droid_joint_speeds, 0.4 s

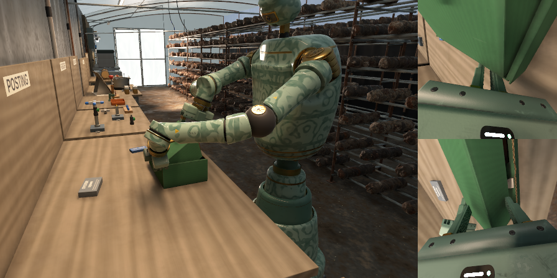R joints 75 0 -79 92 86 -121 30, 477 73 151, 40 2 -92, -91 -9 -40, 73. L joints 66 25 -62 54 122 -80 44, 600 114 71, 3 -67 -74, -12 74 -67, 13. Torso joints 332. Base. Camera 664 1041 457, -26 -92 -30, -96 27 0

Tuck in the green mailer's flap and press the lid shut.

[-0.03, 0.04, 0.00, 0.01, -0.03, 0.04, -0.06, 0.34, 0.00, 0.00, 0.00, 0.00, 0.00, 0.00, 0.00, 0.88, 0.000, 0.000, 0.000, 0.000]
